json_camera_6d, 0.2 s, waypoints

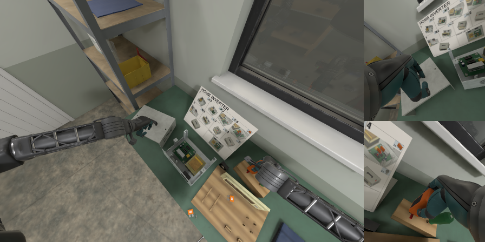R 383 231 616, 0 52 85, 83 -47 28, 36, tips 16 21 124, 21 72 125, 4 72 125, -13 69 122. L -189 58 663, -1 52 86, -52 73 -44, 6, tips 18 -32 106, 18 -62 108, 7 -43 74, -10 -40 66. Base. Head 11 59. Camera 828, 0 -52 -86
{"right": {"position": [0.383, 0.231, 0.616], "rotation": [-0.551, -0.711, 0.438, 0.835, -0.471, 0.285], "gripper": 0.036, "thumb": [0.016, 0.021, 0.124], "index": [0.021, 0.072, 0.125], "middle": [0.004, 0.072, 0.125], "ring": [-0.013, 0.069, 0.122]}, "left": {"position": [-0.189, 0.058, 0.663], "rotation": [0.851, 0.452, -0.266, -0.525, 0.728, -0.442], "gripper": 0.006, "thumb": [0.018, -0.032, 0.106], "index": [0.018, -0.062, 0.108], "middle": [0.007, -0.043, 0.074], "ring": [-0.010, -0.040, 0.066]}, "base": [0.000, 0.000, 0.000], "head": [0.199, 1.028]}

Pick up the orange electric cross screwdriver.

{"right": {"position": [0.383, 0.231, 0.616], "rotation": [-0.551, -0.711, 0.438, 0.835, -0.471, 0.285], "gripper": 0.021, "thumb": [0.019, 0.062, 0.108], "index": [0.020, 0.046, 0.117], "middle": [0.005, 0.057, 0.121], "ring": [-0.012, 0.063, 0.120]}, "left": {"position": [-0.189, 0.058, 0.663], "rotation": [0.851, 0.452, -0.266, -0.525, 0.728, -0.442], "gripper": 0.006, "thumb": [0.018, -0.032, 0.106], "index": [0.018, -0.062, 0.108], "middle": [0.006, -0.043, 0.074], "ring": [-0.010, -0.040, 0.066]}, "base": [0.000, 0.000, 0.000], "head": [0.200, 1.028]}
